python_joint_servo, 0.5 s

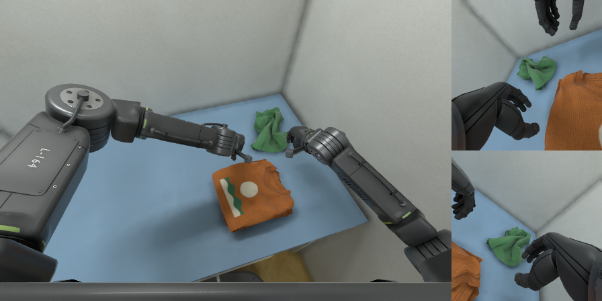R joints 18 43 -31 114 19 -66 40, 527 -221 962, 14 1 -99, 99 5 14, 28, tips 12 19 104, 18 59 105, 4 60 106, -10 60 102, -23 61 91. L joints 83 13 -119 89 38 -46 84, 527 -39 917, 0 0 -100, -91 41 0, 30, tips 13 -18 105, 18 -61 105, 3 -61 105, -11 -61 102, -24 -63 92. Torso joints 839. Base. Head 0 54. Camera 129 -1 1499, 58 0 -82, 0 -100 0
right.servo_j([0.314, 0.744, -0.547, 1.982, 0.335, -1.151, 0.695])
right.gripper.move(0.028)
right.move_thumb(0.012, 0.019, 0.104)
right.move_index(0.018, 0.059, 0.105)
right.move_middle(0.004, 0.060, 0.106)
right.move_ring(-0.010, 0.060, 0.102)
right.move_little(-0.023, 0.061, 0.091)
left.servo_j([1.445, 0.223, -2.077, 1.561, 0.665, -0.810, 1.468])
left.gripper.move(0.030)
left.move_thumb(0.013, -0.018, 0.105)
left.move_index(0.018, -0.061, 0.105)
left.move_middle(0.003, -0.061, 0.105)
left.move_ring(-0.011, -0.061, 0.102)
left.move_little(-0.024, -0.063, 0.092)
torso.move(0.839)
base.move(0.000, 0.000, 0.000)
head.move(0.000, 0.951)

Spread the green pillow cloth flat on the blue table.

right.servo_j([0.310, 0.746, -0.546, 1.989, 0.333, -1.153, 0.697])
right.move_thumb(0.012, 0.019, 0.105)
left.servo_j([1.445, 0.225, -2.076, 1.568, 0.660, -0.814, 1.473])
left.move_little(-0.023, -0.063, 0.092)
base.move(0.075, -0.015, -0.058)
